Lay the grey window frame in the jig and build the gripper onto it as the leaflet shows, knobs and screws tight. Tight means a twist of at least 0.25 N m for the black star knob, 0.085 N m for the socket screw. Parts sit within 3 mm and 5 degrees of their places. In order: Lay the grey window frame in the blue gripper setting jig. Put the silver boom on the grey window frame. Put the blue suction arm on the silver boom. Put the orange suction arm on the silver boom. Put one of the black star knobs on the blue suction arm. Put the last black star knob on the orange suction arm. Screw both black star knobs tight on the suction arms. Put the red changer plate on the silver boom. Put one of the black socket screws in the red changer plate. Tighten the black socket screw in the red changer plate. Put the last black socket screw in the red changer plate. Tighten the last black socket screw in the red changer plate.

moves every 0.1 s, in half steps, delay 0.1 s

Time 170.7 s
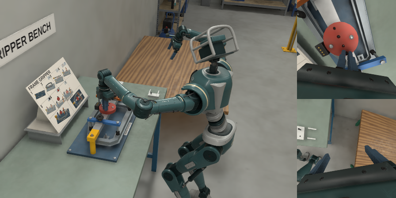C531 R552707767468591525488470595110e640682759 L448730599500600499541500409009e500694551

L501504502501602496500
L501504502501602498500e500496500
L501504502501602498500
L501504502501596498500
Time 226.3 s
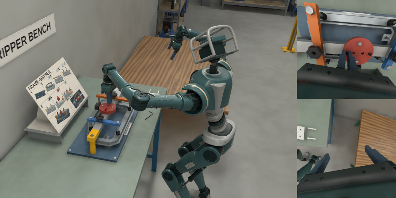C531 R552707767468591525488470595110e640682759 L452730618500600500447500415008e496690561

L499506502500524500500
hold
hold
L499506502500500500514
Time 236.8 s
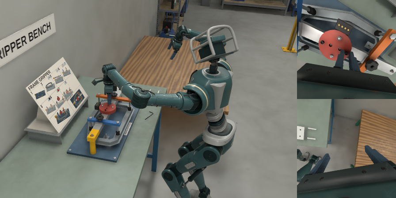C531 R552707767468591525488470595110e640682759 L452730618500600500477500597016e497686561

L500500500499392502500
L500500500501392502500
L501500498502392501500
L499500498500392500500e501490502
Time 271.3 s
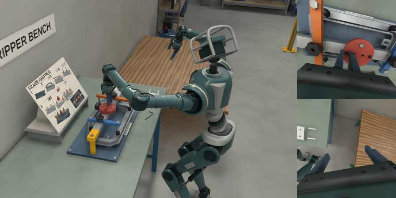C531 R552707767468591525488470595110e640682759 L452731618501600500490500401016e496689561

L500500500500456500500
hold
hold
L500500500500500500484
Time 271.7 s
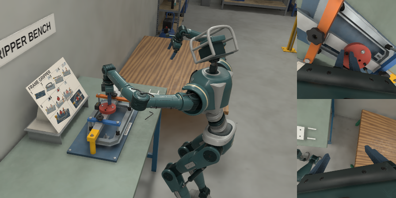C531 R552707767468591525488470595110e640682759 L452731618501600500517500401016e496689561

hold
hold
hold
hold
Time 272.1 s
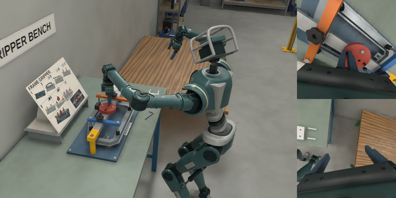C531 R552707767468591525488470595110e640682759 L452731618501600500517500401008e496689561

hold
L499500502500522500500
L499500502500544500500
L499500502500552500500
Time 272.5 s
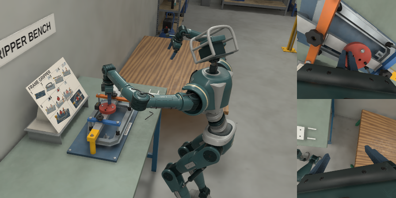C531 R552707767468591525488470595110e640682759 L452731618501600500502500400008e496689561

L499500502500554500500
L499500502500554500500
L499500502500550500500e503496497
L501500502500530500500
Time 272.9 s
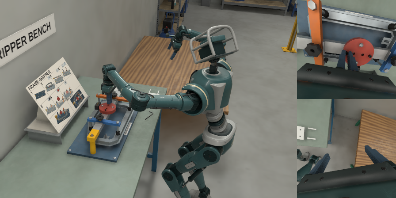C531 R552707767468591525488470595110e640682759 L451731618500600500464500407009e496690561

L502500501500510500500
hold
hold
L502500501501500498514
hold
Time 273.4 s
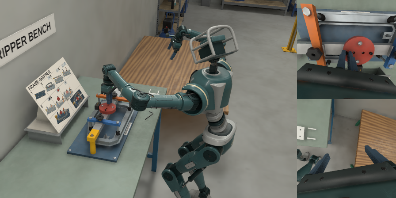C531 R552707767468591525488470595110e640682759 L451731618500600500460500408008e496689561

hold
hold
hold
hold
L498490499
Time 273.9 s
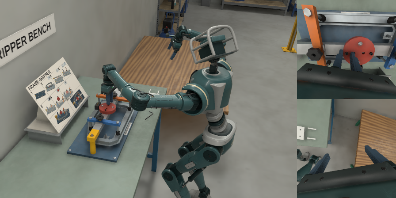C531 R552707767468591525488470595110e640682759 L452731618501600500460500408022e496689561

L498478499
L501466498502494501500
L504460495504488501507
L505466489506478500500
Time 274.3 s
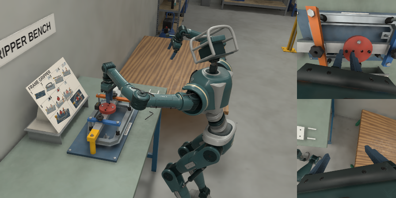C531 R552707767468591525488470595110e640682759 L452724618500600502464502407026e497687561

L506476485509470498509
L505480483511466499500
L505482483512464501506
L507484483512464501500
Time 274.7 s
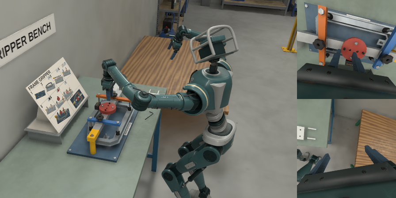C531 R552707767468591525488470595110e640682759 L453719615500600508485508401039e499688555

L505484483512464503506
L503484482512464503500
L505486483512466503505
L505486483509466505500
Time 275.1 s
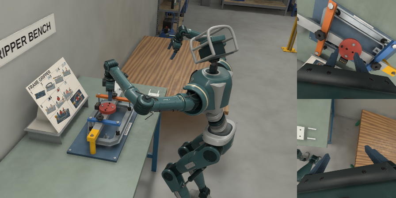C531 R552707767468591525488470595110e640682759 L454716611494598516512517402051e503689548

L503484482509464505506
L503484482511464505500
L504486480510464507500
L504486480508464507500
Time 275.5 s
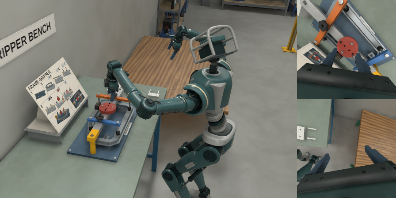C531 R552707767468591525488470595110e640682759 L455712606484596521541526412058e507691542

L502486480508466507500
L502486480508466509500
L502486480507464511503
L504486480505466510500
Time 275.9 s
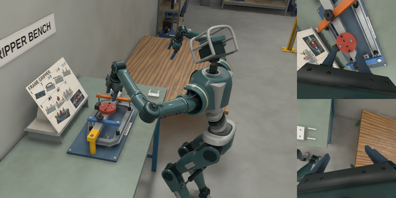C531 R552707767468591525488470595110e640682759 L455710602474594522558533426058e510692537

L503488482506468508500
L500492485505476506500
L500494492503486505500
hold
